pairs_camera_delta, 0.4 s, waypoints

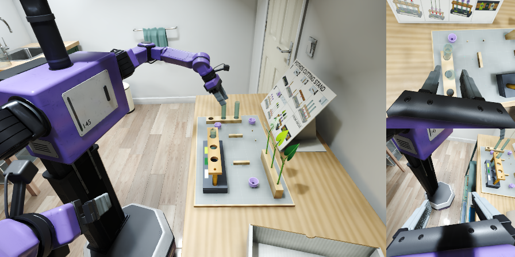R -215 155 398, -4 11 99, 94 -33 8, 94. L 150 -140 1045, 54 76 35, -29 56 -77, 46. Base. Camera 1449, -6 -82 -57

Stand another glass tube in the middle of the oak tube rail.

R: position x=+1 y=+0 z=+0 | L: position x=+9 y=+19 z=+10 | base forward=+0 left=+0 turn_left=+0.0
